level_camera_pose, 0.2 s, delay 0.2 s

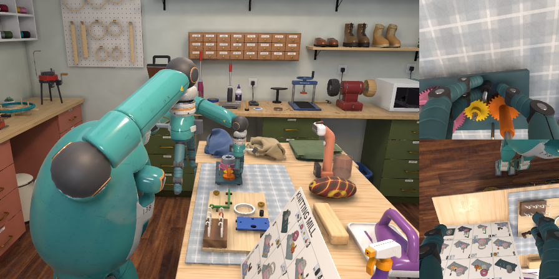R -59 322 741, 0 100 0, 9 0 100, 126, tips 0 -75 146, 12 74 147, -12 74 147. L 135 610 1422, 0 100 7, -21 7 -97, 21, tips 0 21 145, 12 -17 146, -12 -17 147. Base. Camera 1540, 0 30 95, 100 -1 0
R485580435500600500509500600126t500500500i500500500m500500500 L534652606500600507479507403021t500500500i500500500m500500500 B500500500

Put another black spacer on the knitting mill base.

R485581435 L534642604500600507479507403019t500499500
